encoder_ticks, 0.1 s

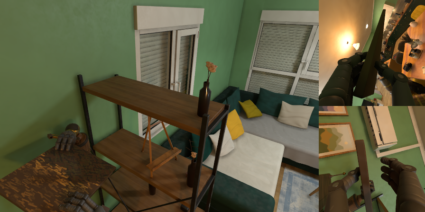R joints 131 29 86 123 -60 44, 12 -239 1621, -37 85 38, 20 -33 92, 44, tips 0 -32 145, 23 29 147, 0 29 146, -23 30 147. L joints 127 -5 64 125 -71 21, 150 19 1640, -65 -74 18, -29 3 -96, 7, tips 0 14 144, 23 -11 147, 0 -11 146, -23 -11 146. Torso joints 505. Camera -151 -726 2211, 73 52 -45, 59 -81 1
3539,2379,3030,3448,1366,2552,44,0,-32,145,23,29,147,0,29,146,-23,30,147,3497,1994,2772,3473,1239,2288,7,0,14,144,23,-11,147,0,-11,146,-23,-11,146,505

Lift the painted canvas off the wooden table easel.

3500,2444,3028,3535,1356,2513,41,0,-29,145,23,29,147,0,30,146,-23,30,147,3486,1984,2789,3472,1273,2279,0,0,-14,128,23,6,139,0,5,138,-23,4,139,505
